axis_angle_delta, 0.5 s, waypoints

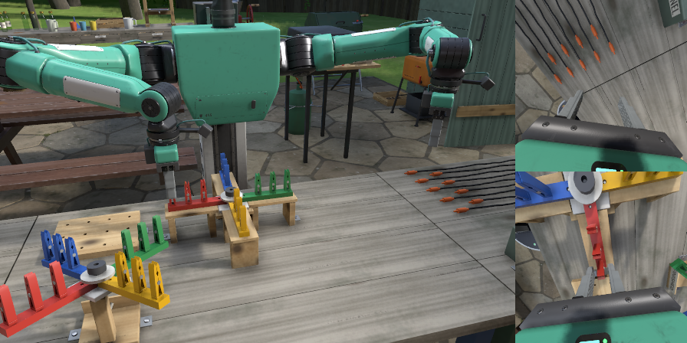R 537 -217 130, 0 0 -100, 100 1 0, 26. L 545 459 194, 0 0 -100, 78 -63 0, 68. Base. Camera 1353 -203 566, -87 21 -44, 24 97 -1

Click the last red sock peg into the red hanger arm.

right position: 0.0 -0.1 2.3; rotation: -0.14 0.31 -0.94 0.1
left position: 0.0 0.0 0.0
base: 0.0 0.0 0.0
